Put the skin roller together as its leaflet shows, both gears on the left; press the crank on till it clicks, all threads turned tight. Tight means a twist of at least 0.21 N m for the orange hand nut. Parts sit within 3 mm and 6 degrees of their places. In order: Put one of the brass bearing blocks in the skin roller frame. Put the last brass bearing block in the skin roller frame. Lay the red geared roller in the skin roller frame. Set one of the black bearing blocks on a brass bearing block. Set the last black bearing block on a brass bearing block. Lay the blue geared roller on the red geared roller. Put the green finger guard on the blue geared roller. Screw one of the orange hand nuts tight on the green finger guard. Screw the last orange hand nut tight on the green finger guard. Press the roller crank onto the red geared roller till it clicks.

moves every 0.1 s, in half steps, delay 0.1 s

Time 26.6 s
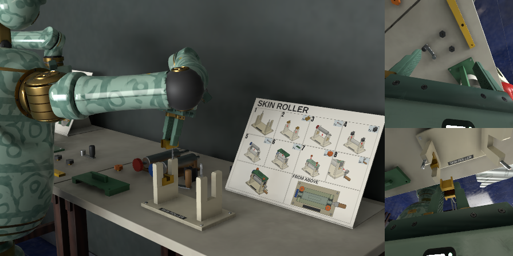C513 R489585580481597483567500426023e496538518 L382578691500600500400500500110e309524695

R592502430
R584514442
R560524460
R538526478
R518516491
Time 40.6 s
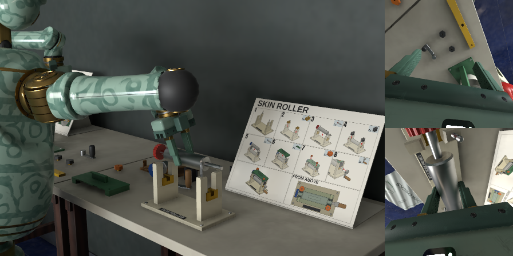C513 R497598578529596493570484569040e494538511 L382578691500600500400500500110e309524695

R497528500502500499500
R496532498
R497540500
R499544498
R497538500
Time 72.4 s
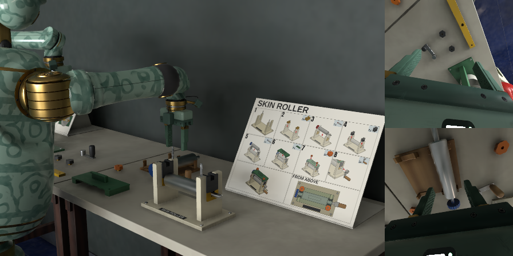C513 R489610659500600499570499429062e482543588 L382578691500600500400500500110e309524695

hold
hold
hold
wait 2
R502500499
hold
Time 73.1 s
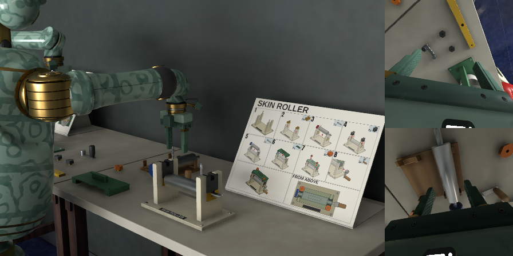C513 R489612660500600500570499429062e480545590 L382578691500600500400500500110e309524695

hold
hold
R499518498
R499538498
R499548498
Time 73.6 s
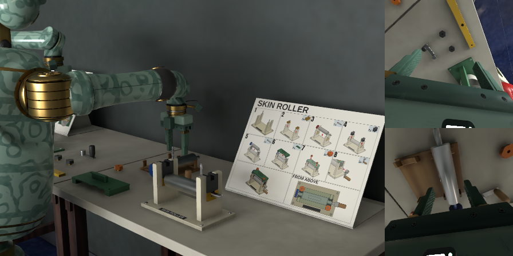C513 R489615660500600499570499429062e480546590 L382578691500600500400500500110e309524695

R499544498501502502500
R499540498
R499532498500500500500
R500518500
hold
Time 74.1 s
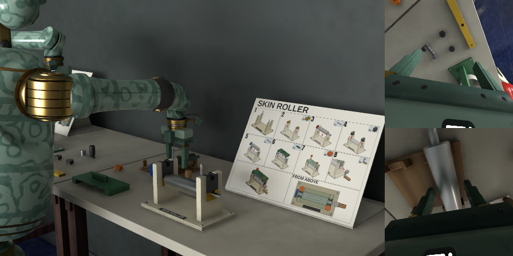C513 R489625660500600499570500428062e478553591 L382578691500600500400500500110e309524695

hold
R499498498500500500460
R499500498500500500460
R500500500500500500460
R500500500500500500490
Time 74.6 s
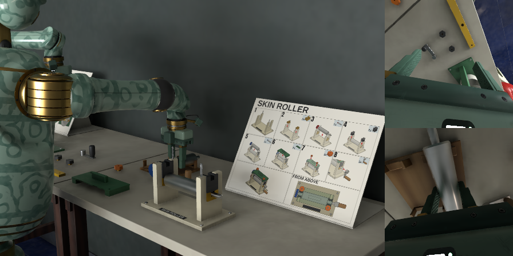C513 R489626660500600499570500428039e478554591 L382578691500600500400500500110e309524695

R500500500502500499490
R500500500500500500490
R500500500500500500500
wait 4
R499478498
R499454493500502500500
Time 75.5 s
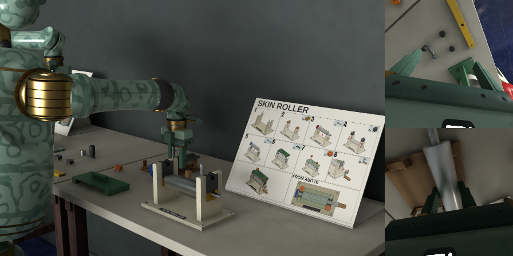C513 R489626660500600500570500428040e478554591 L382578691500600500400500500110e309524695

R501436472500512500500
R498428443500524500500
R493426419500538500500
R488424407498546501500
R482422402498550501500
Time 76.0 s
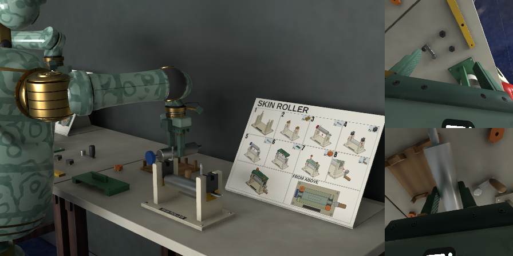C513 R488611650501600500557500418040e488544579 L382578691500600500400500500110e309524695

R479422405498550501500
R477424403498550501500
R477426403498550501500
R481432398498550501500
R483438394497550502500
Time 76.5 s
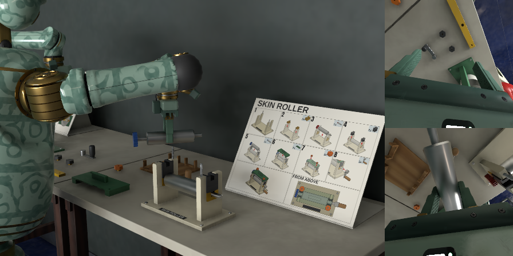C513 R483593624501600500515500401040e497533554 L382578691500600500400500500110e309524695

R486448389497552502500
R489458386498550501500
R497470383498550501500
R503480381498550501500
R506492381498550501500
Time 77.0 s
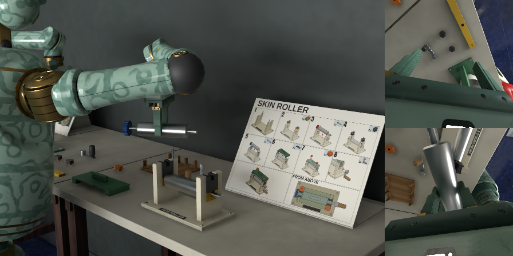C513 R480582595500600500469500405040e497531525 L382578691500600500400500500110e309524695

R508502384498550501500
R510514396500546500500
R510524416499538498500
R507528444497524500500
R504526469498512501500
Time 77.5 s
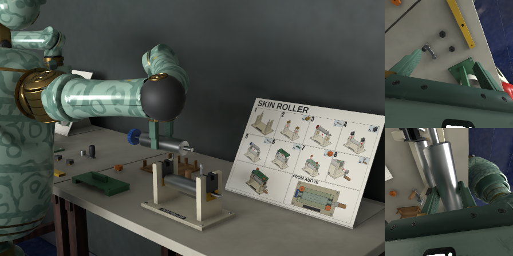C513 R482585567500600501432501426040e486540496 L382578691500600500400500500110e309524695

R503516488
hold
hold
hold
hold
R512496516501500502500
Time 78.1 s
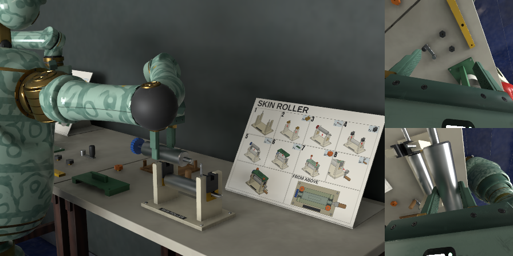C513 R483589563499600500429500430040e484542492 L382578691500600500400500500110e309524695

R530496535504500502500
R545496554507500505500
R552500563508500507500
R544514552507500505500e524488540
R531532537506502501500
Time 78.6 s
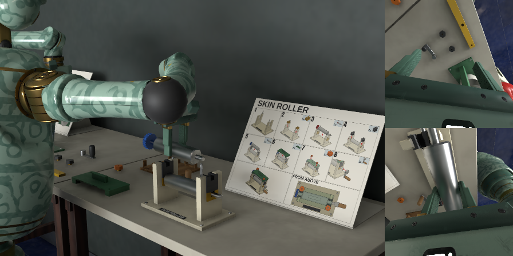C513 R492589573495600504429499430040e489541500 L382578691500600500400500500110e309524695

R514544517504502499500
R502550503
R499542498
R499532498500500500500
R497526500
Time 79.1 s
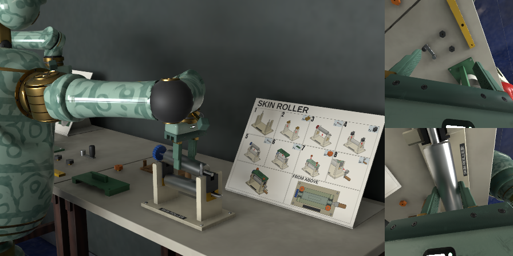C513 R496601578495600506428500430040e491542503 L382578691500600500400500500110e309524695

R496532501
R497514500
hold
hold
hold
